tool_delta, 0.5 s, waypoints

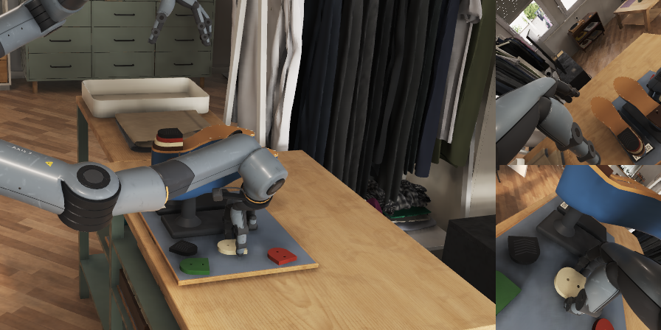R 25 701 1386, 0 100 -1, -24 1 97, 49, tips 17 14 123, 27 79 124, 6 80 124, -13 41 60. L -128 326 1614, 0 100 0, -97 0 -26, 96, tips 17 13 122, 29 -106 123, 6 -107 125, -18 -107 121. Camera 729, 3 36 93, 100 -7 0

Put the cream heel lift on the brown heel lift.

R500500471500500500485t501507500i500497500m500496499r500501498 L500500500
